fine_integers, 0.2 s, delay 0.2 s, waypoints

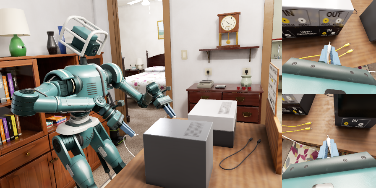R 433 -165 116, 63 30 -71, 42 -91 0, 11. L 512 165 114, 68 -19 -71, -27 -96 0, 11. Base. Camera 952 -975 494, -48 85 -20, 88 48 -6
43346,-16472,11604,-26980,-5989,-11035,1102,51158,16529,11380,27890,-3765,11444,1106,0,0,0

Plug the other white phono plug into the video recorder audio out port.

43343,-16483,11612,-26951,-6091,-10997,0,51186,16464,11324,27904,-3762,11442,35,1403,400,2072
